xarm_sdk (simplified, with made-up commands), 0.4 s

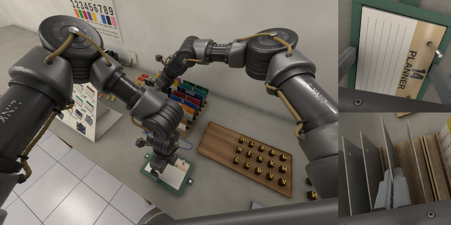R 704 -7 114, 35 46 -82, 77 -63 -2, 1. L 330 -14 31, 0 1 -100, 81 -59 0, 110. Base. Head -6 50. Camera 128 -9 584, 64 -7 -76, -11 -99 0
right.set_servo_cartesian([703.9, -6.8, 113.6, -178.4, -34.9, 49.9])
right.set_gripper_position(8)
left.set_servo_cartesian([329.9, -13.5, 30.5, -179.8, -0.4, 54.0])
left.set_gripper_position(850)
base.move(0.0, 0.0, 0.0)
head.move(-6.3, 49.6)

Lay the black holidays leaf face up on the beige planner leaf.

right.set_servo_cartesian([703.2, -6.6, 195.8, -178.5, -35.0, 50.0])
right.set_gripper_position(0)
left.set_servo_cartesian([330.4, -13.7, 40.2, -179.8, -0.4, 54.0])
base.move(-0.1, 0.0, 0.0)
